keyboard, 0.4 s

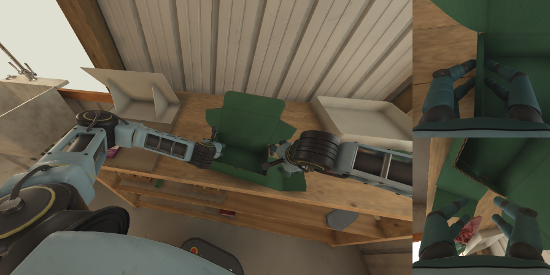R 269 421 272, 20 87 46, -34 -38 86, 41, tips 18 -29 131, 19 29 131, -19 29 131, -19 -30 131. L 36 499 395, 21 68 70, 95 3 -32, 12, tips 18 13 128, 19 -14 129, -19 -14 129, -19 14 129. Base. Head 22 48. Camera 1395, 0 74 67, 100 0 0

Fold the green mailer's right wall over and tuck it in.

R> d46 f3 s11 e36 j26 L> z9 thumb 0 6 2 index 0 -4 2 middle 0 -5 2 ring 0 6 2
